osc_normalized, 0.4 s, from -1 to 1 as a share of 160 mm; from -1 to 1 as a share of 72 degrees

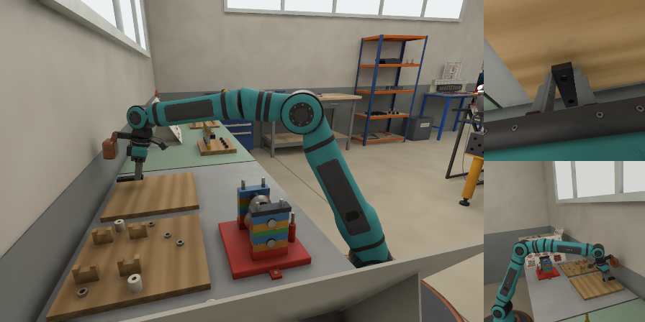R 834 -393 916, 21 0 -98, 0 100 0, 27. Base. Camera 667 551 1282, -23 -91 -34, -97 25 -1

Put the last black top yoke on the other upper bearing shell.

[-0.397, 0.391, 0.162, 0.000, 0.000, 0.000, 0.99, 0.000, 0.000, 0.000]
